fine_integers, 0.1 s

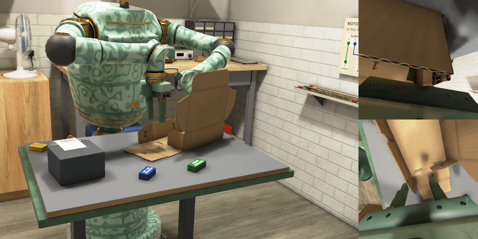R 429 -196 109, 5 0 -100, 98 -21 5, 54. L 527 27 40, 64 -5 -77, 7 100 -1, 9. Base. Camera 1216 -1136 453, -57 78 -27, 80 60 4
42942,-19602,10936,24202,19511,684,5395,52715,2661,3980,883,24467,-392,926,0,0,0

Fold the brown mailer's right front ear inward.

41620,-20556,10582,25730,17584,447,2832,52733,2669,2077,842,24427,-501,632,0,-10,-1
